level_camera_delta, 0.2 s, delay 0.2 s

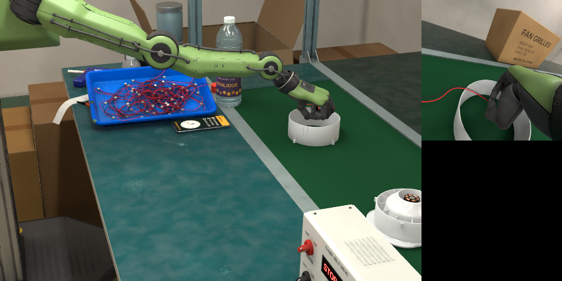R 298 741 1688, 23 96 16, 94 -18 -29, 0, tips 18 36 106, 19 53 108, 6 45 64, -10 42 57. Camera 781, 0 43 90, 100 0 0

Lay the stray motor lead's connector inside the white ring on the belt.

R500535501500500500501t501504498i500497498m500500500r500499500
